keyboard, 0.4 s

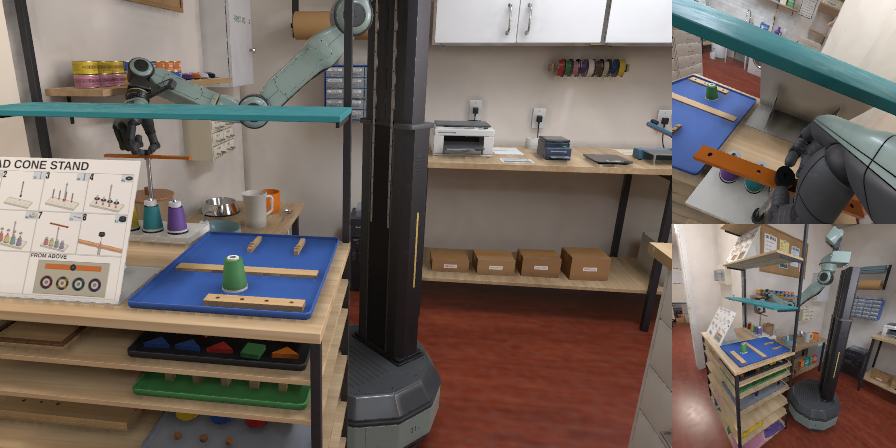R -527 252 1407, 25 97 -7, -25 0 -97, 17, tips 22 31 129, 23 82 130, 8 52 90, -14 48 80. Base. Camera 1327, 0 31 95, 100 0 0

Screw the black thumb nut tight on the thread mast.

> x6 thumb 0 5 0 index 0 -5 0
